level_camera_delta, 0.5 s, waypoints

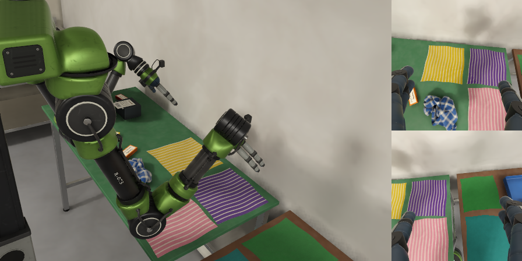R 205 639 928, 50 79 36, 59 0 -81, 126, tips 0 -74 146, 12 73 147, -12 73 147. L -73 637 1306, 50 79 36, 59 0 -81, 126, tips 0 74 146, 12 -73 147, -12 -73 147. Base. Camera 1071, 4 52 85, 100 -9 0

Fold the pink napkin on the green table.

R489576523493500511460t500523500i500477500m500477500 L520577482492500510461t500477500i500523500m500523500 B500500500
